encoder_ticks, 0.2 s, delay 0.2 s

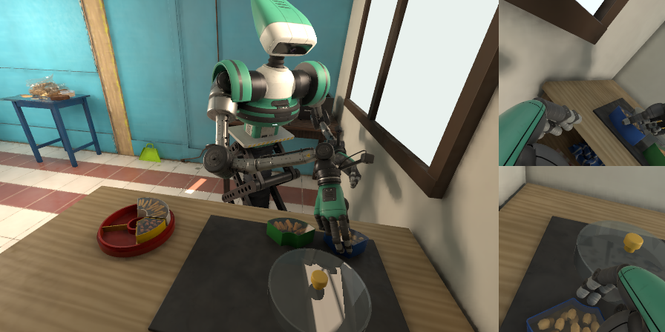R joints 45 25 -41 98 2 -90 99, 617 -155 50, 34 23 -91, 58 -82 0, 72, tips 15 3 124, 24 90 125, 6 90 125, -10 40 66, -21 39 60. L joints -18 41 -16 132 27 -11 79, 401 66 71, 26 -93 -26, -96 -26 -1, 96, tips 15 12 123, 21 -106 124, 4 -106 125, -13 -107 122, -28 -104 102. Torso joints 211. Base. Camera 866 -607 467, -76 47 -44, 51 86 3
2560,2329,1584,3163,2074,1024,3174,72,15,3,124,24,90,125,6,90,125,-10,40,66,-21,39,60,1839,2519,1869,3551,2356,1919,2951,96,15,12,123,21,-106,124,4,-106,125,-13,-107,122,-28,-104,102,211,0,0,2048

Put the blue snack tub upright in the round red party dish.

2552,2330,1583,3160,2069,1034,3178,58,14,10,124,24,83,125,6,83,125,-10,40,66,-21,39,60,1839,2519,1869,3551,2356,1919,2951,96,15,12,123,21,-106,124,4,-106,125,-13,-107,122,-28,-104,102,212,0,0,2048
